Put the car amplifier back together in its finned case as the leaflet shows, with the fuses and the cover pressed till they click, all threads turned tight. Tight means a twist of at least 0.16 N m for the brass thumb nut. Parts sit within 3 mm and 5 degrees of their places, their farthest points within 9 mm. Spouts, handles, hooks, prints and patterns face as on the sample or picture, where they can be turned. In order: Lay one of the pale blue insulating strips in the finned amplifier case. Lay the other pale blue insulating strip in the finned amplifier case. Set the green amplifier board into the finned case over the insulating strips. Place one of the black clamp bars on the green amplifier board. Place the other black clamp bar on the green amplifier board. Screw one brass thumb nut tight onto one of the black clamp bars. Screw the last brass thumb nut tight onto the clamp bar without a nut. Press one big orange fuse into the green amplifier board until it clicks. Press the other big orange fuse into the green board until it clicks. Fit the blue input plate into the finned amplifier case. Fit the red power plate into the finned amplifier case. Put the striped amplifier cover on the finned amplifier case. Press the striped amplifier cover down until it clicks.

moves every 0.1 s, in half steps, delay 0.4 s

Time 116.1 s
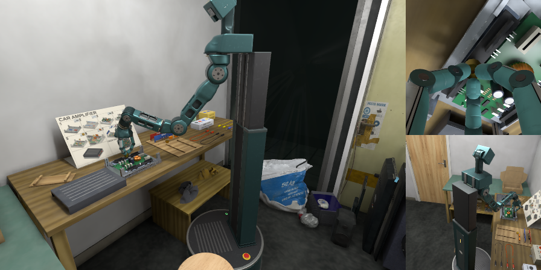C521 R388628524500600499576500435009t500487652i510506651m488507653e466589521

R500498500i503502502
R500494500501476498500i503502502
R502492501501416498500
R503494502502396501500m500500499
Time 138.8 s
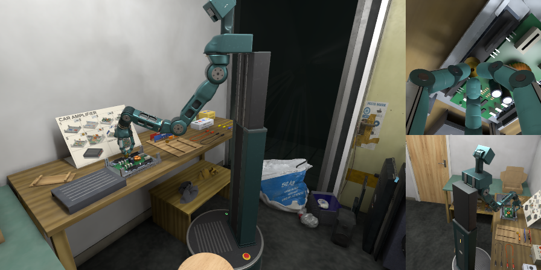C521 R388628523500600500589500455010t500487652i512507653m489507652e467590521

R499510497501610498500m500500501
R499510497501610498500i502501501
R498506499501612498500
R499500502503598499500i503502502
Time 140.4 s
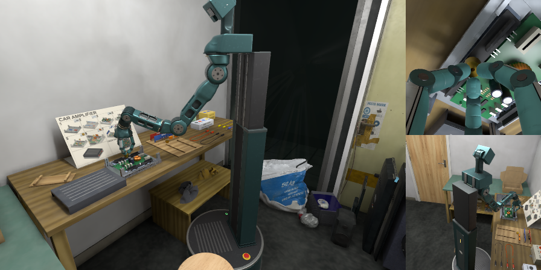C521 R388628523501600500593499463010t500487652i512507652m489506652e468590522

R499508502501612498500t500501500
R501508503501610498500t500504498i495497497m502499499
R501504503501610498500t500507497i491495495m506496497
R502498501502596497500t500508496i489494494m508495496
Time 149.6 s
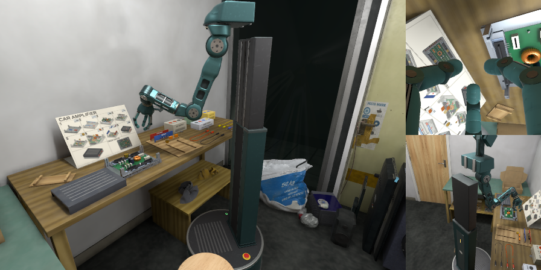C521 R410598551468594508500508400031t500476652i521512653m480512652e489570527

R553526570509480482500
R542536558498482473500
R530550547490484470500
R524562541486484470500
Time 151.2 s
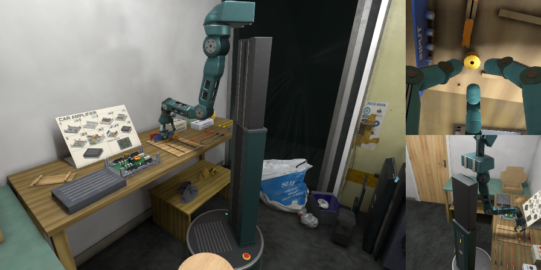C521 R437627588500600500547500412031t500476652i521512653m480512652e501572536

R500528500
R500522500
R500518500t500501500i498499500m501499500
R500514500t500504500i495497500m504498500
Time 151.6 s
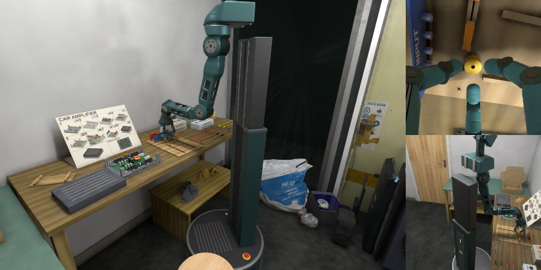C521 R437631588500600500547500412031t500476652i521512653m480512652e500572536

R500508500t500504500
R500504500t500504500i495497500m504498500
Rt500504500i495497499m504497500
Rt500501500i497498499m502499499
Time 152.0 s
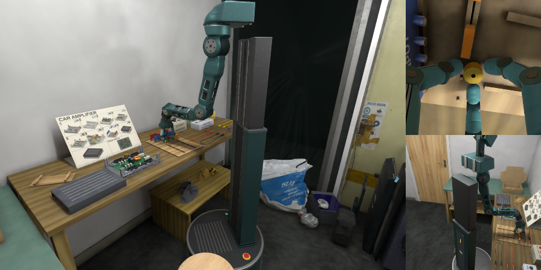C521 R437636588500600500547500412029t500477652i520511653m480511652e500572536

Rt500504498i493496496m506496496
Rt500507496i489494494m510494494
Rt500508496i489493494m511494494
hold
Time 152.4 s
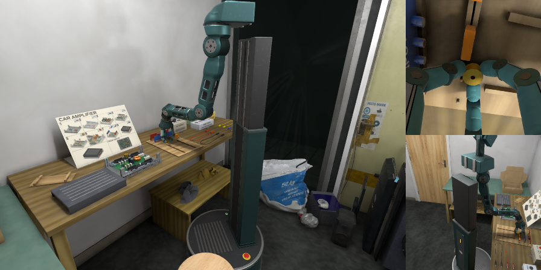C521 R437637588500600500547501412022t500481653i516509653m483510653e500572536

Rm510494495
R500498500
R500480500
R499458497500498500500
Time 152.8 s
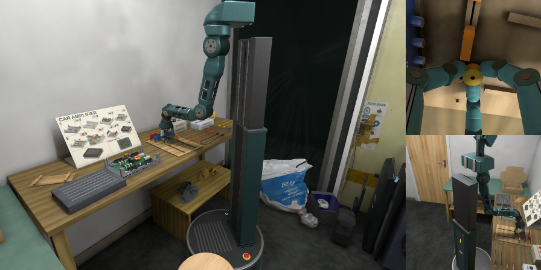C521 R437637588500600500547500412020t500481652i515509652m484509652e500572536

R494438482504490505500
R489426460508482510500
R484438431515476521500
R479460408519470530500
R478478395517466529500
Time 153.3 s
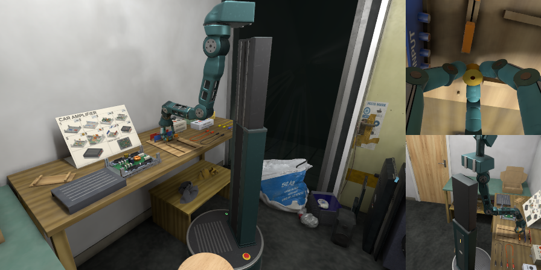C521 R437631588499600501548501412020t500481652i515509652m484509652e501572536

R474490393513462524500
R472498393506460513500
R469500394502458504500
R468502396502456501500
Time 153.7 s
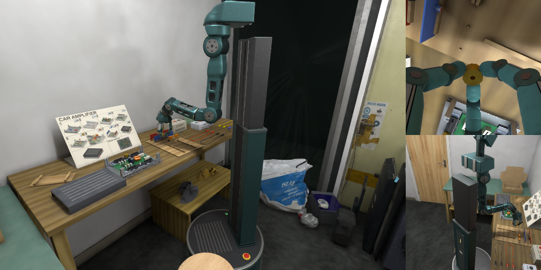C521 R432619572481598511563520425020t500481652i515509652m484509652e512574528

R469502394500456500500
R470502392500458493500
R470502392499460486500
R467504393499462476500
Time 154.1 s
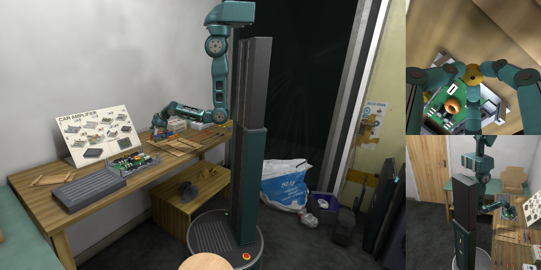C521 R426618548470595509580530448020t500481652i515509652m484509652e522574525

R464506394501464463500
R466512399501470463500
R469520408501476472500
R482530437500484484500
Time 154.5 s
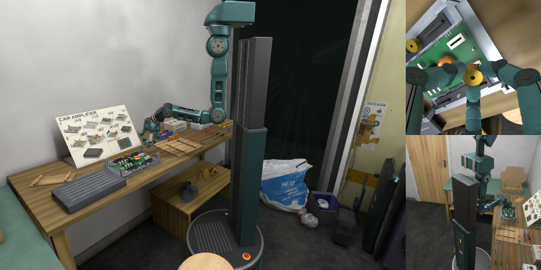C521 R420618525476597501594524475020t500481652i515509652m484509652e518574526

R494536471500490496500
R500528493
hold
R500500500498500499500
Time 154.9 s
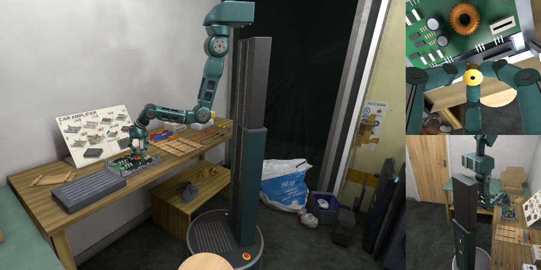C521 R414622504499600500600501496020t500481652i515509652m484509652e497572521

R500500500
hold
hold
R499502502
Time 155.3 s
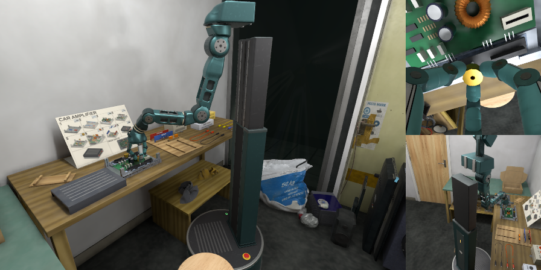C521 R414627502500600500600500499020t500481652i515509652m484509652e495571520

R499504502501500503500
R498506499
R499508497
R501510498
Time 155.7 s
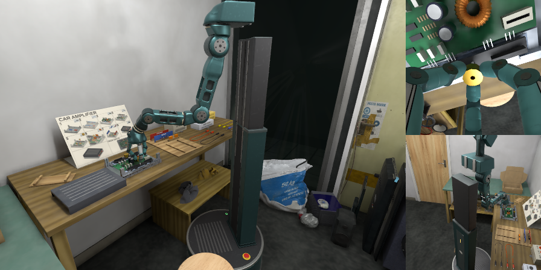C521 R414627502500600500600500499020t500481652i515509652m484509652e495571520

R500510500
R500510500
R502510501m509494496
R502512501
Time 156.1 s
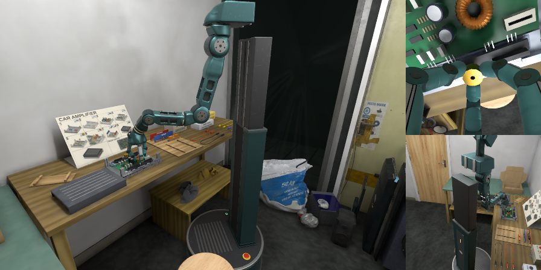C521 R414629502499600500600501499020t500481652i515509652m484509652e495571520

R502514501
R500500500
hold
Rm509493496
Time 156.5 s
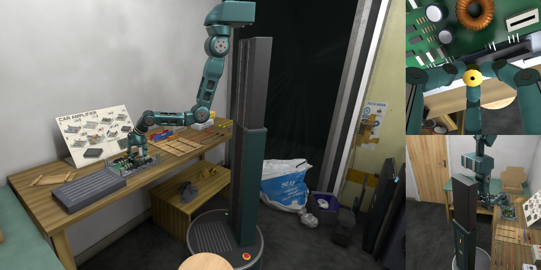C521 R413630502499600500600501499019t500481652i515509652m484509652e495571520

Rm509493496
Rm509493496
Rm509493495
R502504501m509493495
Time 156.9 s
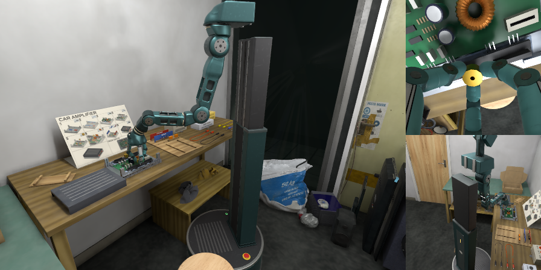C521 R413629502499600500600501499020t500481652i515509652m484509652e495571520

Rm509493495
R503506499m509493496
Rm509493496
R502504501m509493496
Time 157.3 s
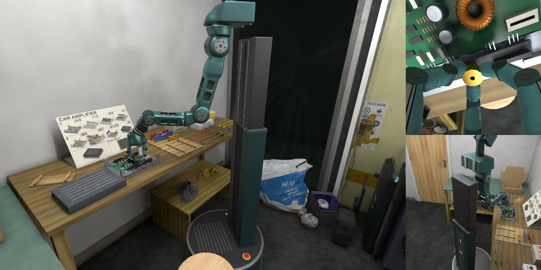C521 R413629502499600500600501499019t500481652i515509652m484509652e495571520

R502502501m509493496
R500502500m509493495
Rm509493495
R501500503m509493495
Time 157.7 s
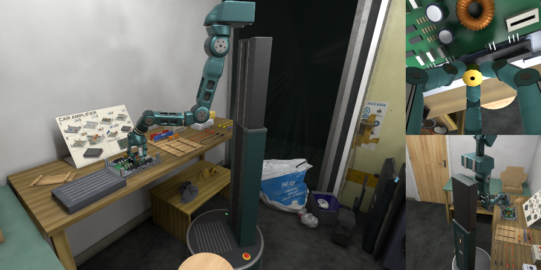C521 R413629502499600500600501499019t500481652i515509652m484509652e495571520

R502500504m509493495
R502500501m509493495
R502498497m509493495
R502500497m509493495
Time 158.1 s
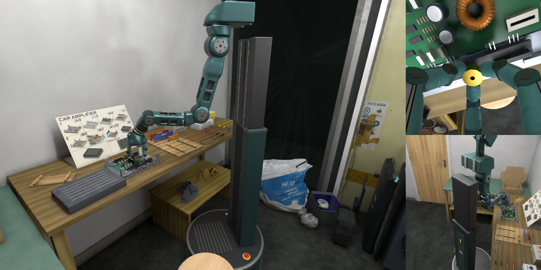C521 R413629502499600500600501499019t500481652i515509652m484509652e495571520

R501504498m509493495
R500506500m509493495
R500506500m509493495
R498504499m509493495
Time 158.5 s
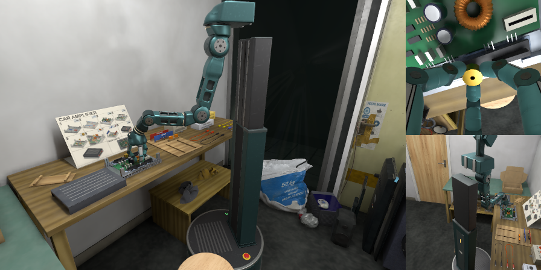C521 R414629502499600500600501499020t500481652i515509652m484509652e495572520

R498504499m509492495
R500506500m509492495
R499506502m509492495
R499506502m509492495
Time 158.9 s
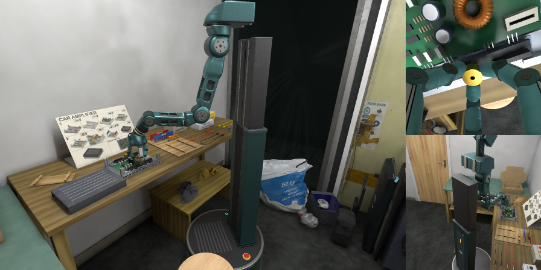C521 R414630502499600500600501499020t500481652i515509652m484509652e495572520

R497506501m509492495
R500508500m509492495
R500508500m509492495
R500508500501500498500m509492495
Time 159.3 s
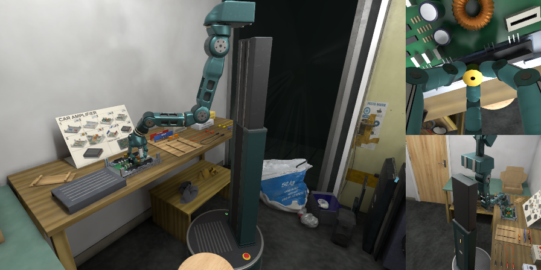C521 R414631502499600500600501499020t500481651i515509652m484509652e495572520

Rm509492495
Rm509492495
R502506501m509492495
Rm509492495
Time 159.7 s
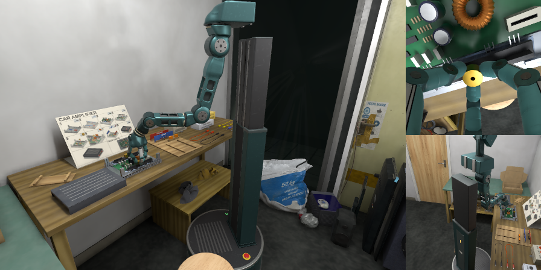C521 R414632502499600500600501499019t500482651i515509652m484509652e495571520

R498502499500500500500m509492495
Rm509492495
Rm509492495
Rm509492495
Rm509492495
R498502499500520500500m509492495
R498502499499558497500m509492495
R498500499499590497500m509492495
R498500499500608500500m509492495
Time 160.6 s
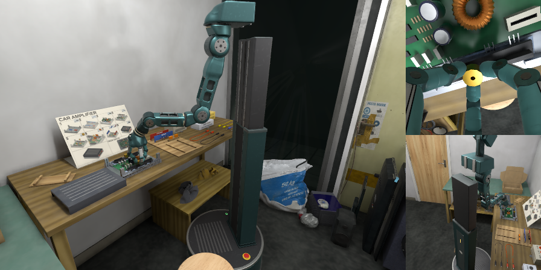C521 R414631502499600500600501499019t500482651i515509652m484509652e495572520

R497502498500614500500m509492495
R497500498500616500500m509492495
R498500499501618498500m508492495
R497500498501618498500m508492495
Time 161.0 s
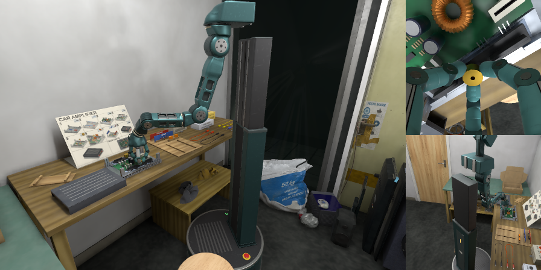C521 R414631502501600500592499462019t500481651i515509652m484509652e492570517

R498500499503606499500t500505498i493495496m506494497
R498500499503564499500t500502499i498499499m502498499
R497500501501522498500t500499500i501500500m499500500
Rt500499500m499501500
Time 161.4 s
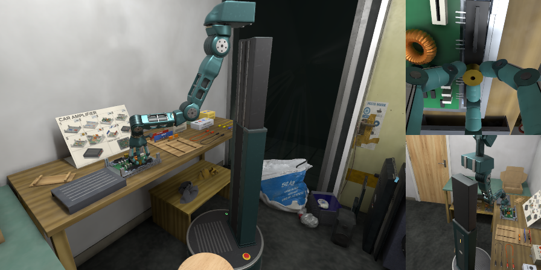C521 R414631501500600499531499405019t500481651i515509652m484509652e480565510

R500500500t500499500i501501500m498501500
Rt500499500
hold
hold
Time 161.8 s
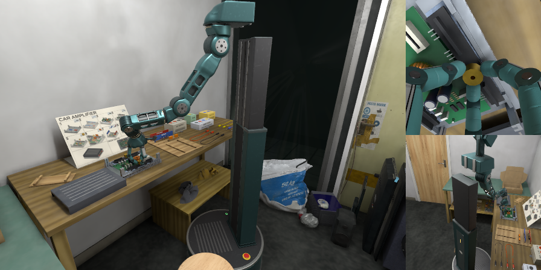C521 R414631501500600501481501402022t500480652i516510653m484509652e470559507

R500498500t500501500
R500492500
R500486500500488500500t500502501i497498500m502499501
R500480500497446501500t500504501i495497500m504498501
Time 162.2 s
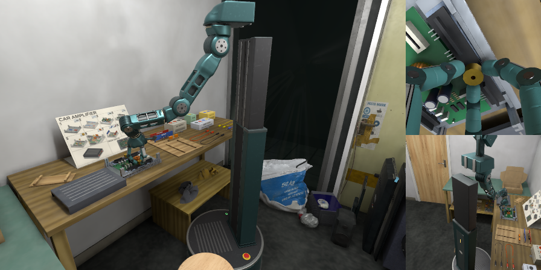C521 R414631501500600501481501402025t500479652i518510653m482510652e470558507

R501478498497404501500t500499500i498499500m504498500
R502486501500384500500i500500499m505497499
R502496501502382501500t500504499i495497498m504497498
R502500501500382500500t500509497i491495496m507496496
